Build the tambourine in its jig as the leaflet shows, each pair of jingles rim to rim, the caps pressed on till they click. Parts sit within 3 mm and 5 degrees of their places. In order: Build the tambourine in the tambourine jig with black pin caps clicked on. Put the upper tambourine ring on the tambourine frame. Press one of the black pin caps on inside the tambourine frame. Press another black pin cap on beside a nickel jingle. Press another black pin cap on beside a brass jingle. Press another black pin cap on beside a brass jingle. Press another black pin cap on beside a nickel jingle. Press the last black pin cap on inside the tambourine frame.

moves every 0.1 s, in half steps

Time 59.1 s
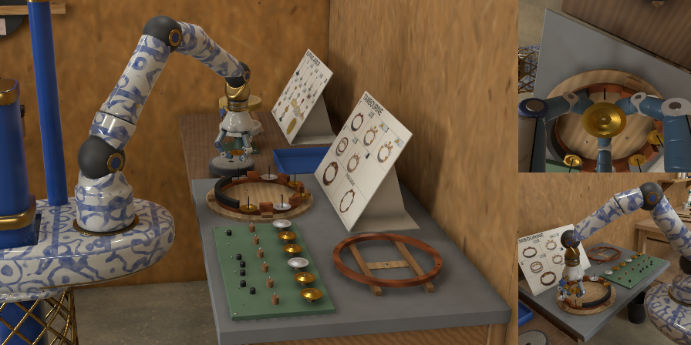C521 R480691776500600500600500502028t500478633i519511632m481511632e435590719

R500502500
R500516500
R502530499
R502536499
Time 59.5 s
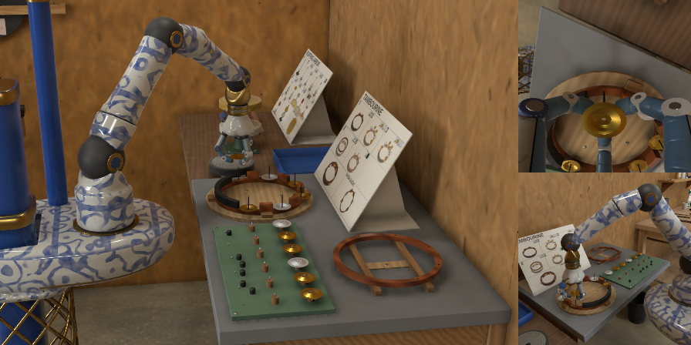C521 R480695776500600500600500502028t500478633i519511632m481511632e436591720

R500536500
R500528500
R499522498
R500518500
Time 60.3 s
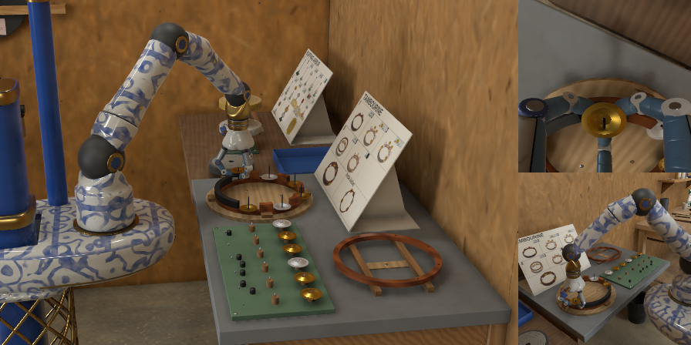C521 R480705776500600500600500502028t500478633i519511632m481511632e439595723

R500520500t500499500i501501500m499501500
R500514500t500497501i503502501m497502501
R500506500t500492503i508504503m493504503
R499502498t500489502i510506503m490506503
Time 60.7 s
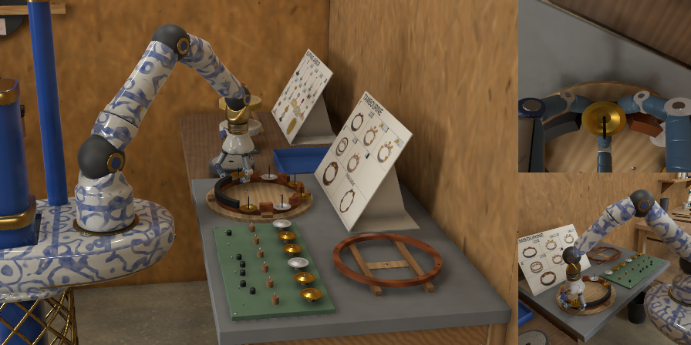C521 R480708775500600500600500502039t500472635i524513634m477513634e440596724

R500502500
Rt500495501
Rt500499500
Rt500500501
hold
R500498500
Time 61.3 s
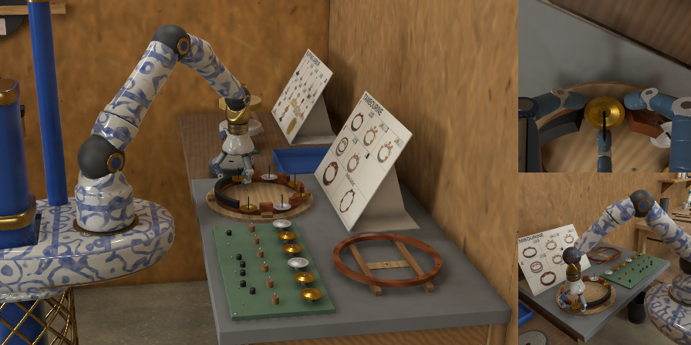C521 R480708776500600500600500502052t500466636i529517635m470517635e440596724

R500490500
R500480500
R499466498
R501454498
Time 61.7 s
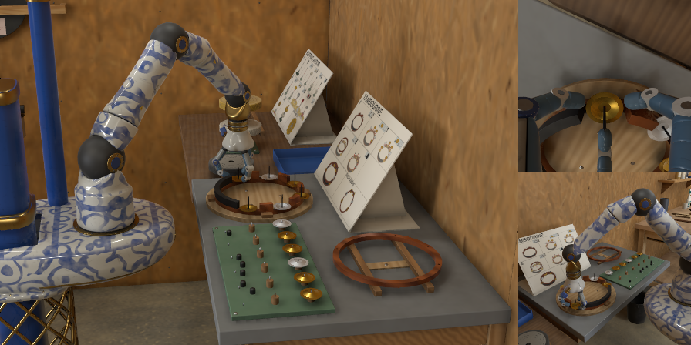C521 R480704775500600500600500502052t500466636i529517635m470517635e439594723

R503448491500496500500
R508452479500494500500
R517462453498488501500
R528474427498480501500
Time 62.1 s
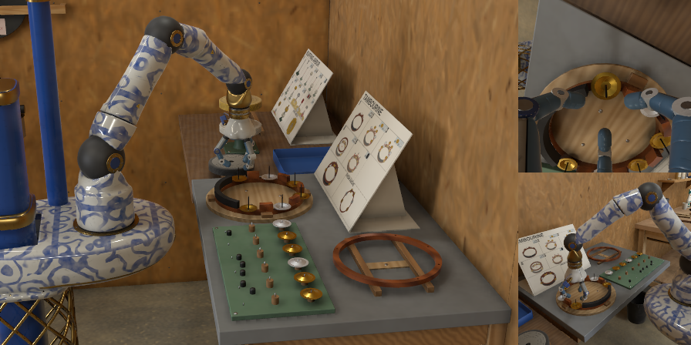C521 R482694771500600500600500506052t500466636i530517635m470517635e437589717

R535484410500476500500
R539488400500474500500
R538492398498474501500
R537496397498472501500
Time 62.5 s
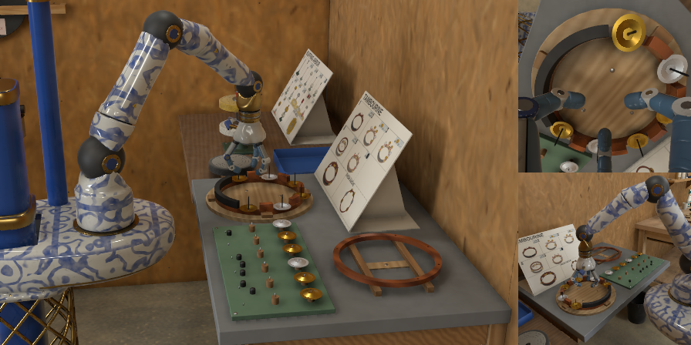C521 R489692751500600501597500525052t500466636i529517635m470517635e438584706

R539500396498472501500
R537502397498474501500
R537504397498474501500
R537506397498472501500
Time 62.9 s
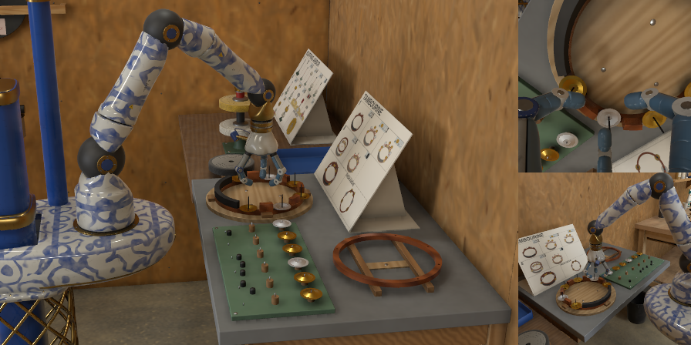C521 R496692731500600500591500541052t500466636i529517635m470517635e440582696

R540508398500472500500
R540510398500472500500
R537512401498474499500
R533514408498476499500
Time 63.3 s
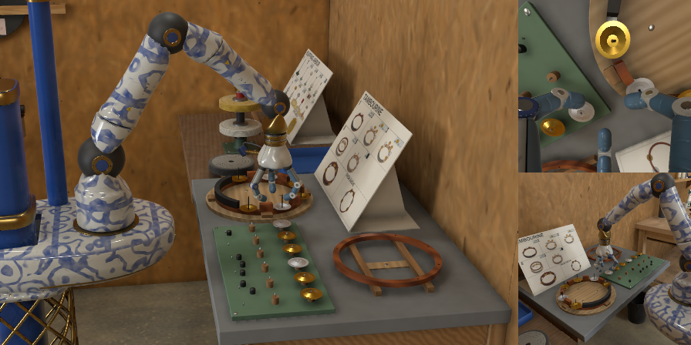C521 R506694708500600501579500561052t500466636i529517635m470517635e443583688

R527510429498482501500
R518506455500488500500
R508502479
R502502493
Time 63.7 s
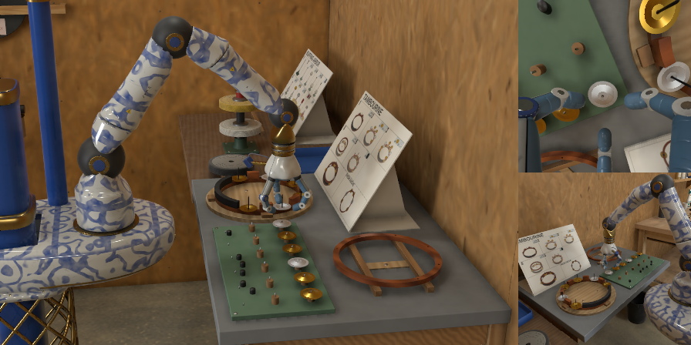C521 R510696697500600501573500568052t500466636i529517635m470517635e446584683

hold
hold
R500514500
R499528498
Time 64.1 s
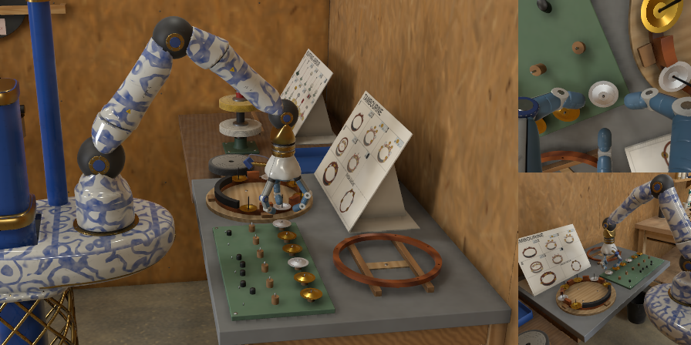C521 R510697697500600500573500568052t500466636i529517635m470517635e447585684

R499540498
R499546498
R500542500
R500534500
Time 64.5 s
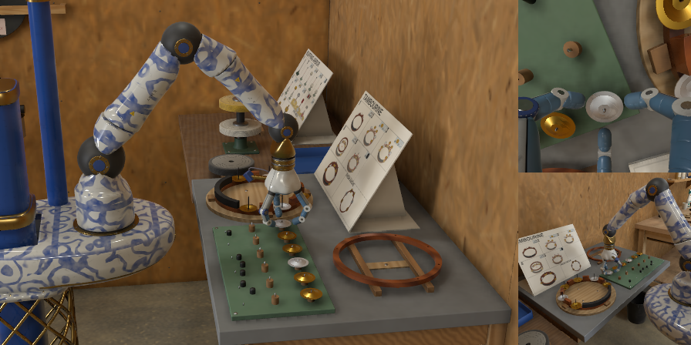C521 R510706697500600500573500568052t500466636i529517635m470517635e452588684

R498524501
R500518500t500502497i498498497m502498497
R500512500t500509496i493496497m507496497
R500506500t500501499i499499500m501499500
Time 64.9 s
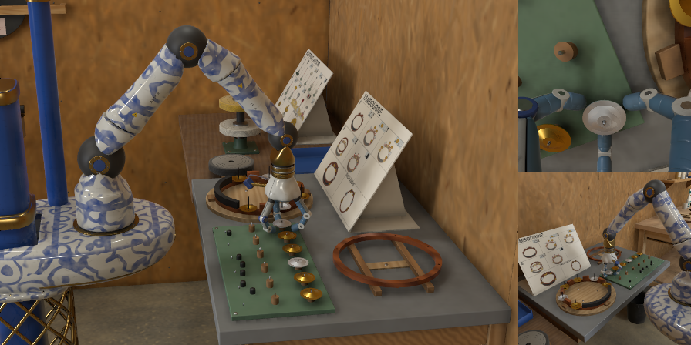C521 R510710697500600500573500568046t500469634i527515633m473516633e454590684

R500502500t500501498i497498498m503498498
Rt500500499i496498500m504498500
Rt500507500m505497500
R500498500t500502500i496498500m504498500
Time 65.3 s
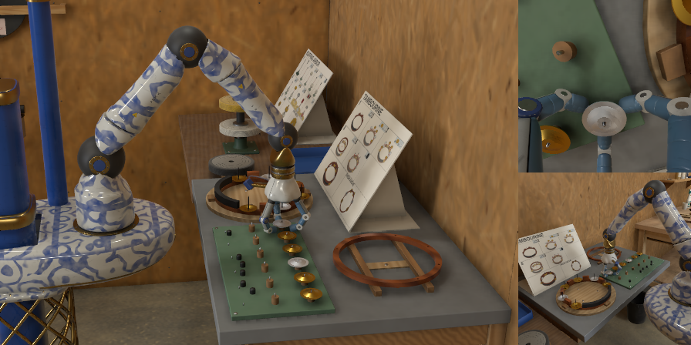C521 R510711697500600500573500568037t500472632i523513633m477513633e454590684

R500496500t500504500i497498500
R500490500t500501500i498499499m502499499
R500478500t500502499i497498498m504498498
R500466500t500499500i499500500m501500500
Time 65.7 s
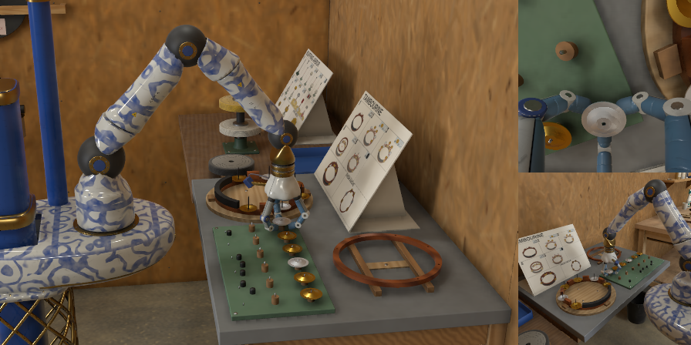C521 R510708697500600500573500568031t500476632i520511632m480511632e453589684

R500456500t500501499i497498499m502499499
R499450502t500501501i501500501m499501501
R499448517498494501500t500502500i499499500m502499500
R500452535498488501500t500503499i498499499m503498499
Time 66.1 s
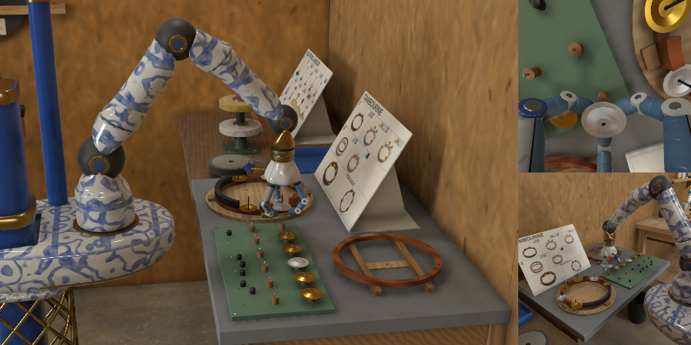C521 R510698698500600500572500569029t500476632i519511632m481511632e447585684

R504462560500480500500t500502499i498499499m502499499
R504468580500474500500i499500500
R505478593501470502500i501501500m499500500
R505486591501470502500t500500501i501501501m498501501
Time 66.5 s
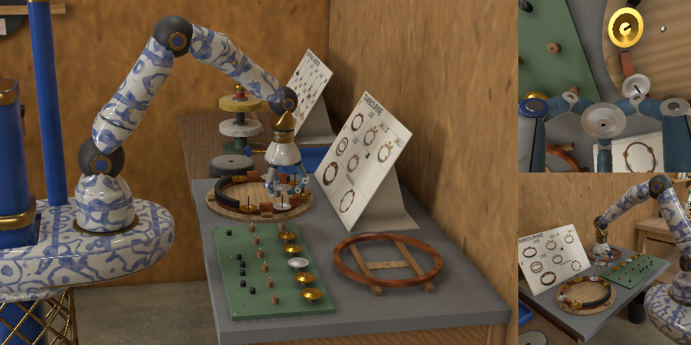C521 R510692713500600500559500581025t500478631i517510631m483510631e446585689

R503492570500476500500
R501498546500484500500i501500501
R501500523t500499500
R500500508502498499500i501500500
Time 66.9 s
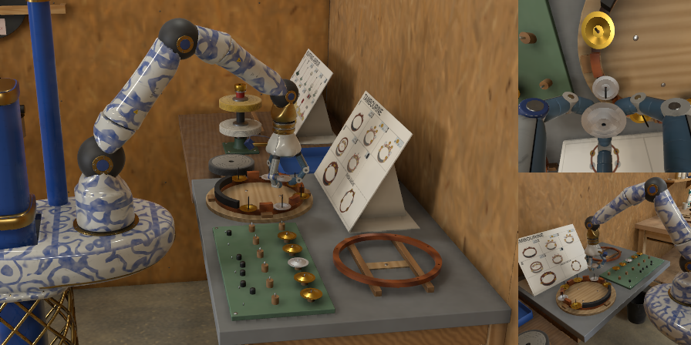C521 R511691724500600499548501588027t500478632i518511632m482511632e449587692

hold
R499498498m499500500
hold
hold
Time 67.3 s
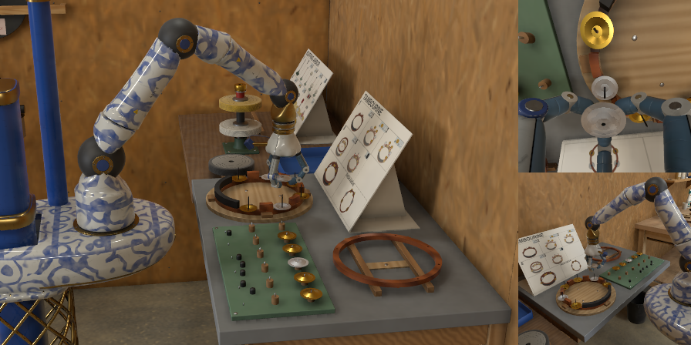C521 R511691724500600500548500588028t500477632i519511632m481511632e448587692

R500518500
R501538502
R501548502
R500546500
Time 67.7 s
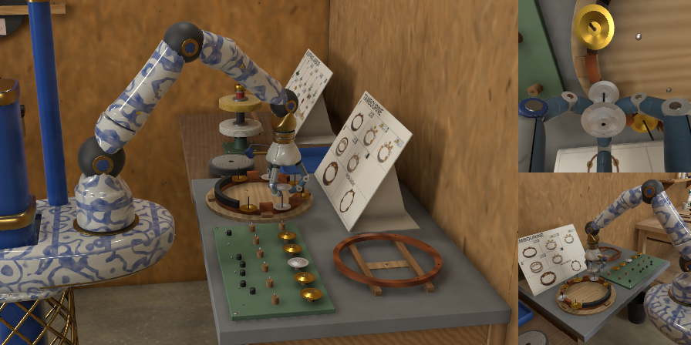C521 R511698724500600500548500588028t500477632i519511632m481511632e451589693

R498538499
R500526500
R500520500
R500516500
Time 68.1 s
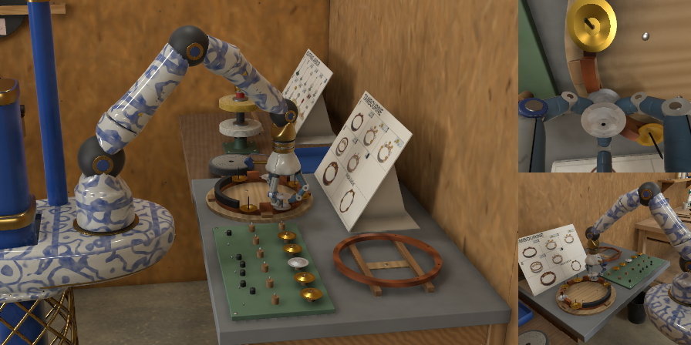C521 R511704724500600500548500588028t500477632i519511632m481511632e454591694

R500514500
R500512500i500501500
R498508499t500497501i503502501m497502501
R498504499t500492503i507504503m493504503
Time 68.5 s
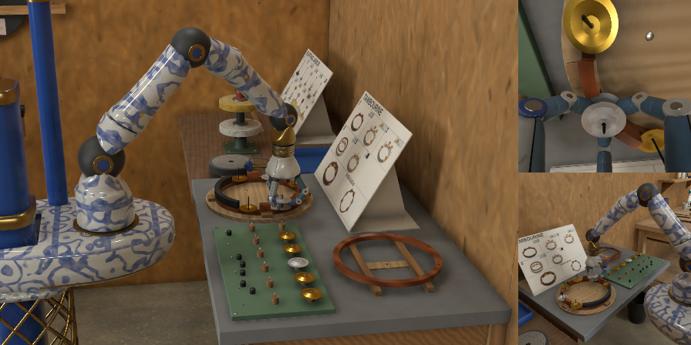C521 R511706724500600500548500588030t500477632i520511632m480511632e455592695

R500502500t500490502i510506503m490506503
Rt500492501
R500504500t500494501i506504501m494504501
Rt500498501i503501500m498501500
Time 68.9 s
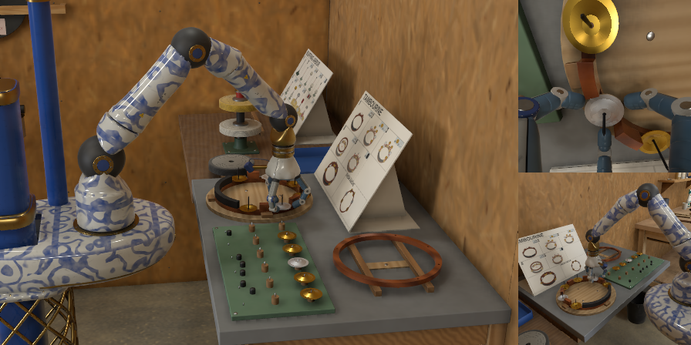C521 R511707724500600500548500588053t500466635i529517635m470517635e455592695

Ri501500500
hold
R500498500
R500490500
R500482500
R500468500
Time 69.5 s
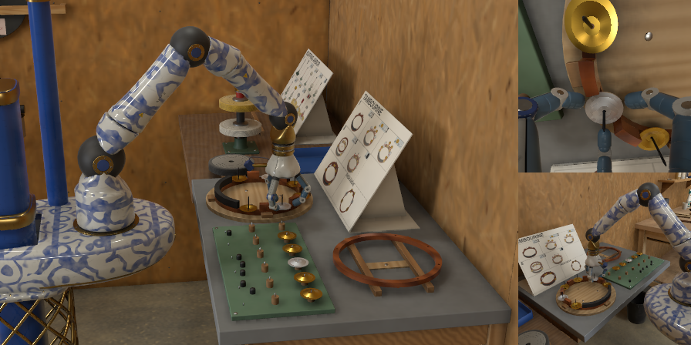C521 R511706724500600500548500588053t500466635i530517635m470517635e454592694

R499458498
R501452489
R501456477
R502466453500502500500
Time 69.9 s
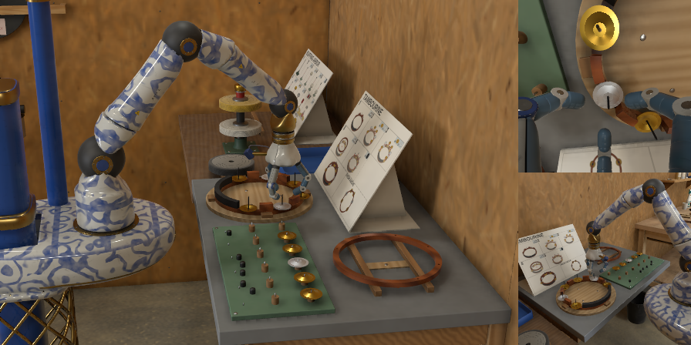C521 R511696722500600500548500588053t500466635i530517635m470517635e450588692

R503476428500504500500
R502488410
R503494401498504501500
R503502401
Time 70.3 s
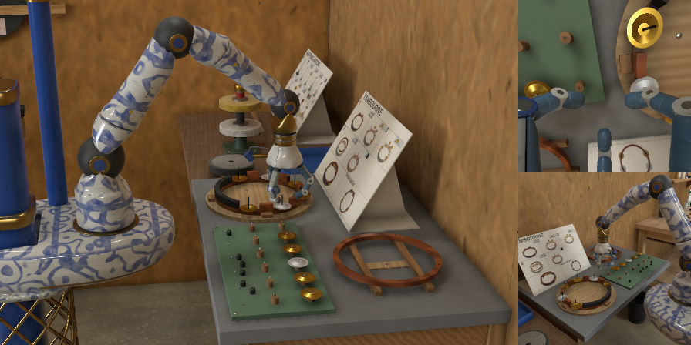C521 R511693705500600500550500586053t500466635i530517635m470517635e447585684

R504506403500502500500
R504512403500504500500
R502514411
R502514432498502501500
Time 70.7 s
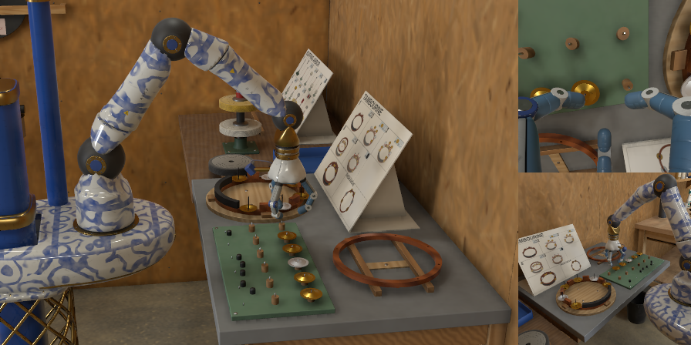C521 R512694687501600501552499585053t500466635i530517635m470517635e446584677

R501508456
R500504479
hold
R500500500
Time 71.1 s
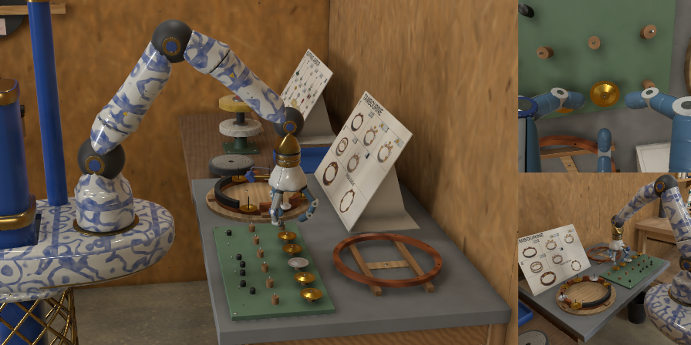C521 R512696679500600500552500585053t500466635i530517635m470517635e447585675

hold
R500502500
R500514500
R500528500
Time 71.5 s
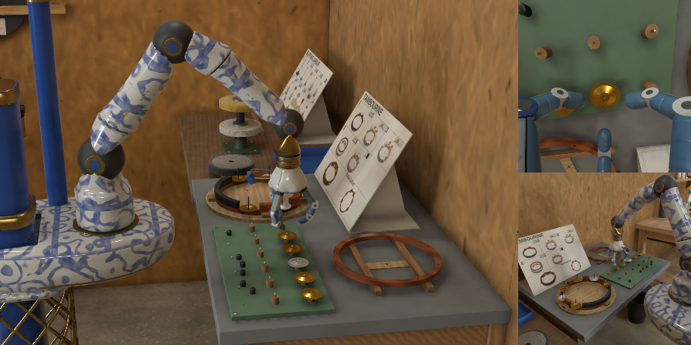C521 R512697679500600500552500585053t500466635i530517635m470517635e448585675

R500540500
R500544500
R500542500
R500536500
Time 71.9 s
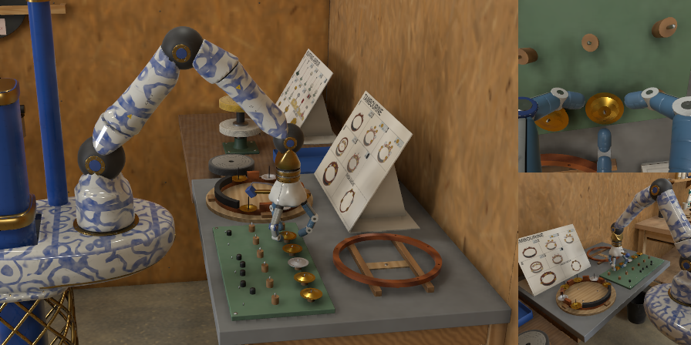C521 R512707679500600500552500585053t500466635i530517635m470517635e452589675

R500524500
R500516500t500502498i497499498m503499498
R498510501t500509497i492496497m508496497
R498508501t500501500i499499500m501499500
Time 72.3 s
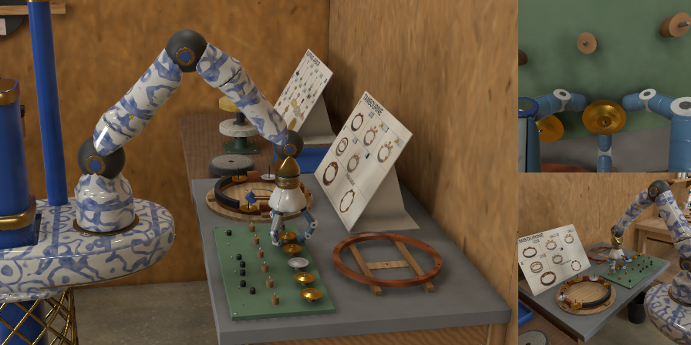C521 R512710679500600500552500585043t500471633i526515633m474515633e455590675

R500504500t500501499i498498499m502499499
Rt500500499i496497499m504498499
Rt500507499i495497499m505497499
R500498500t500502500i495498500m505497500
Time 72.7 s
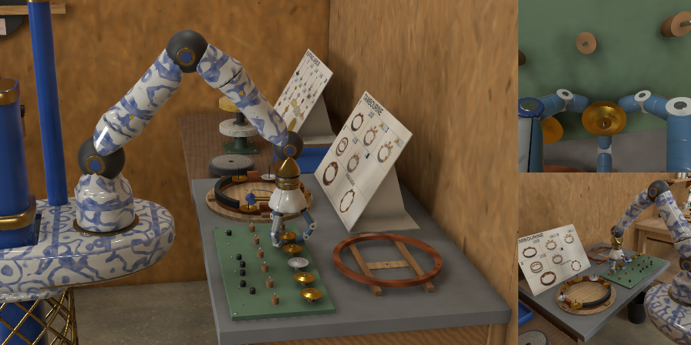C521 R512711679500600500552500585035t500474633i522512633m478513633e455590675

R500494500t500504500i497499500
R500490500t500501499i498499499m502499499
R500480500t500503499i497498498m503498498
R500468500t500499500i500499500m501500500
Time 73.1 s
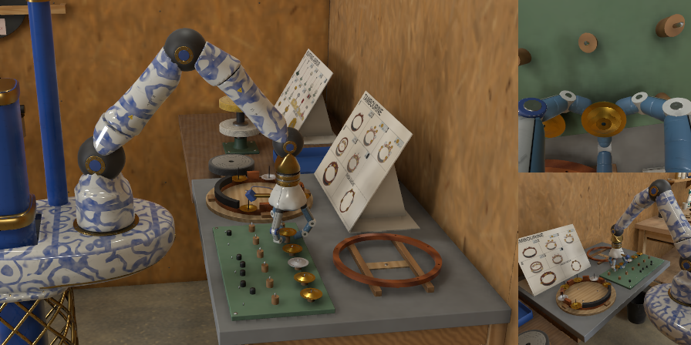C521 R512708679500600500552500585029t500476632i519511632m481511632e454589675

R500454500t500501499i498498499m503498499
R499448502500502500500t500501501i501501501m499501501
R493450512501508502500t500502500i498500500m501499500
R485456526501514502500t500502499i498499499m502499499
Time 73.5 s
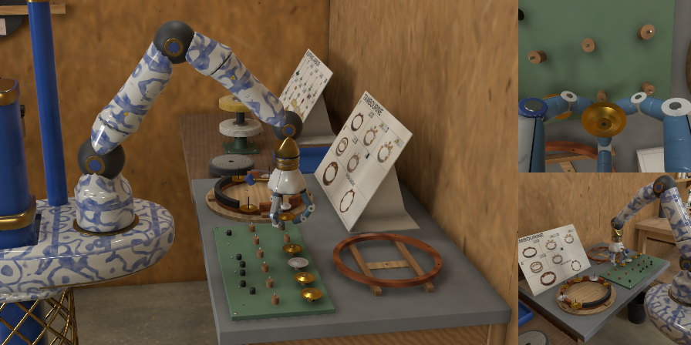C521 R511698681500600500556500583028t500477632i518511632m482511632e448585676

R474464544500522500500t500502499i498499499m501499499
R466472559500528500500t500501500i500499500
R460478569501534502500i501500501
R461482570501536502500i501501501m499501501
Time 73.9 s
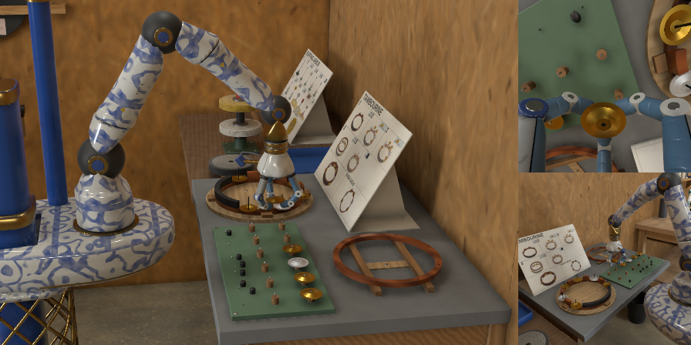C521 R504692693500600500572500569026t500478632i518510632m483510631e441581681

R459486571500536500500
R457490572502534499500i501501500m499501501
R459494571502534501500
R459498571501536502500t500499500
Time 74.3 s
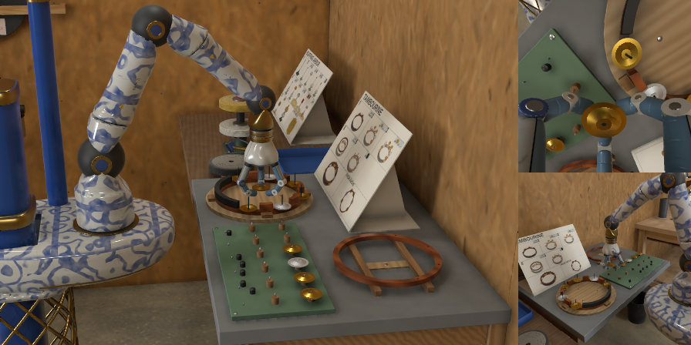C521 R495690708500600500587500548027t500478632i519511632m482511632e434578686

R460502569501536502500m499500500
R463502564502532499500
R473502548502524499500
R482502531500514500500
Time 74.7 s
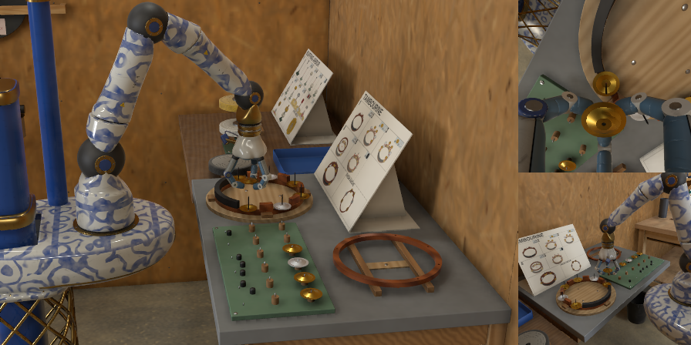C521 R488691720501600500596500529028t500477632i519511632m481511632e431578691

R492500515501508502500
hold
hold
hold
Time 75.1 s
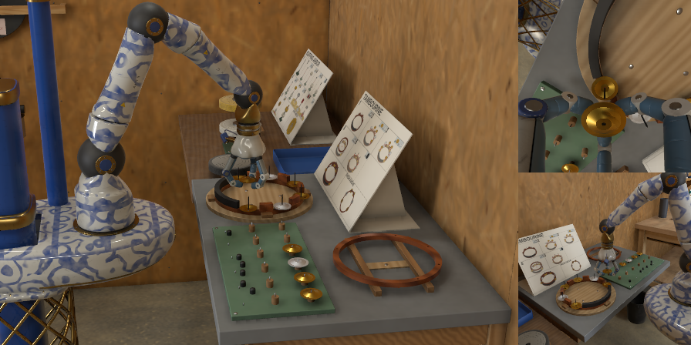C521 R488691721500600500596500527028t500477632i519511632m481511632e431578691

R502520499
R502538499
R502548499
R500546500
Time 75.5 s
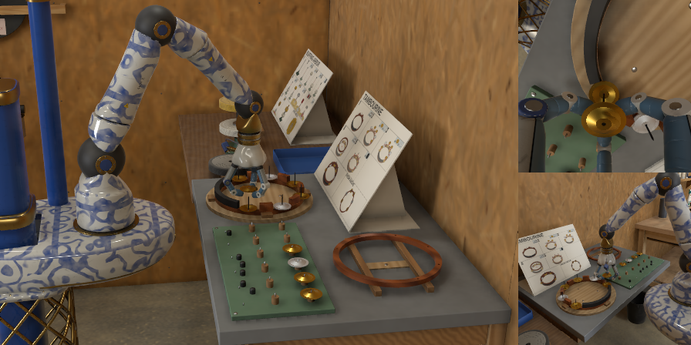C521 R488698721499600500596501527028t500477632i519511632m481511632e435580693

R498538499
R500526500
R500518500
R500518500
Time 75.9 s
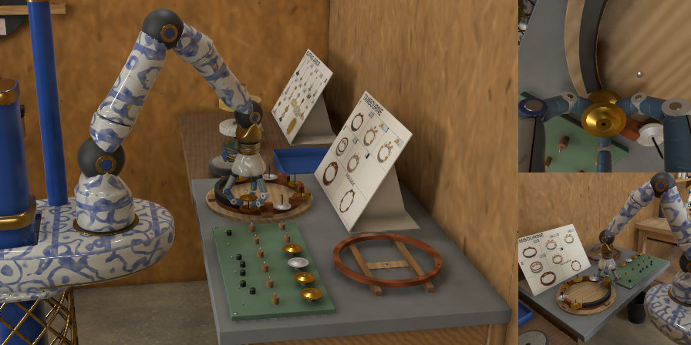C521 R488704721500600500596500527028t500477632i519511632m481511632e439582695

R500516500
R500512500i501500500
R498508499t500497501i503502501m497502501
Rt500492503i507504503m493504503
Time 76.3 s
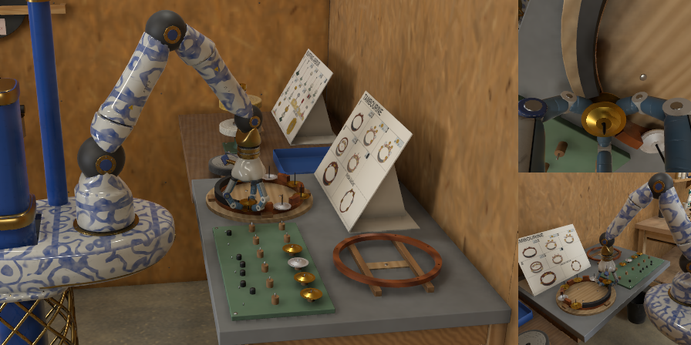C521 R488707721500600500596500527032t500475633i521512633m479512633e441583695

R500502500t500489503i510506503m490506503
Rt500491503i509505503m491506503
R500504500t500494501i507504502m493504502
Rt500499500i502501501m497502501
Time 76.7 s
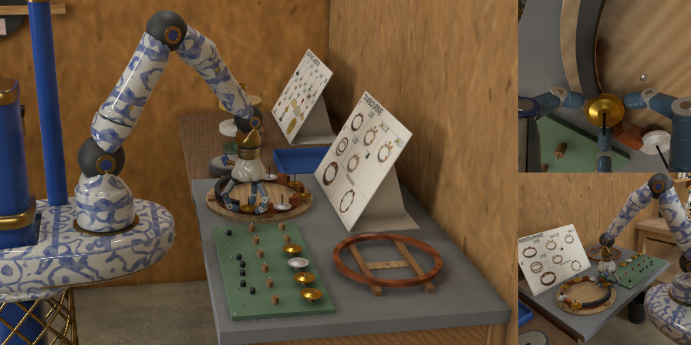C521 R488707721500600500596500527054t500465635i530517636m470517636e441583695

Rm499500500
hold
R500498500m501500499
R500490500
R500480500
